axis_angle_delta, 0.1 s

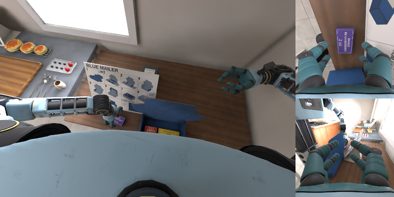R 399 -291 1122, -23 97 -4, 97 23 0, 26, tips 19 -21 131, 19 21 131, -19 21 131, -19 -21 131. L 258 217 862, 0 0 -100, 96 -27 0, 77, tips 19 46 131, 19 -46 131, -19 -46 131, -19 46 131. Base. Head 6 66. Camera 112 5 1519, 40 4 -91, 11 -99 0

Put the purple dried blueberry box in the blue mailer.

right position: 0.0 0.0 0.0; gripper: 2.6; thumb: 0.0 0.0 0.0; index: 0.0 0.0 0.0; middle: 0.0 0.0 0.0; ring: 0.0 0.0 0.0
left position: 0.0 0.1 -0.7; thumb: 0.0 0.0 0.0; index: 0.0 0.0 0.0; middle: 0.0 0.0 0.0; ring: 0.0 0.0 0.0
base: 0.0 0.0 0.0
